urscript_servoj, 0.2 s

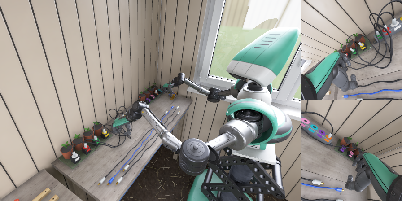R joints 57 24 -37 100 12 -99 41, 610 -170 124, 4 -16 -99, 98 -20 8, 18, tips 17 23 107, 17 70 108, 7 43 74, -10 40 66, -22 40 59. L joints 84 66 -71 95 51 -71 44, 612 388 128, -1 15 -99, -97 -24 -3, 18, tips 17 -24 106, 17 -70 107, 7 -44 74, -10 -40 66, -21 -39 59. Torso joints 196. Base. Camera 148 883 734, 43 -75 -50, -86 -52 3
servoj([0.9948, 0.4230, -0.6449, 1.7537, 0.2023, -1.7339, 0.7069]) # right
rq_move(206) # right
set_thumb([0.017, 0.023, 0.107]) # right
set_index([0.017, 0.070, 0.108]) # right
set_middle([0.007, 0.043, 0.074]) # right
set_ring([-0.010, 0.040, 0.066]) # right
set_little([-0.022, 0.040, 0.059]) # right
servoj([1.4745, 1.1448, -1.2454, 1.6561, 0.8977, -1.2396, 0.7598]) # left
rq_move(206) # left
set_thumb([0.017, -0.024, 0.106]) # left
set_index([0.017, -0.070, 0.107]) # left
set_middle([0.007, -0.044, 0.074]) # left
set_ring([-0.010, -0.040, 0.066]) # left
set_little([-0.021, -0.039, 0.059]) # left
set_torso([0.196])
set_base([0.000, 0.000, 0.0000])

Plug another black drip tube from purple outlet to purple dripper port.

servoj([1.0474, 0.3864, -0.7316, 1.7114, 0.2029, -1.7841, 0.6098]) # right
set_thumb([0.016, 0.024, 0.107]) # right
set_index([0.016, 0.070, 0.108]) # right
set_middle([0.006, 0.043, 0.074]) # right
servoj([1.5332, 1.1888, -1.3338, 1.5816, 0.9264, -1.2069, 0.5441]) # left
rq_move(205) # left
set_thumb([0.016, -0.023, 0.107]) # left
set_middle([0.006, -0.044, 0.074]) # left
set_torso([0.194])
set_base([0.000, 0.000, -0.0003])
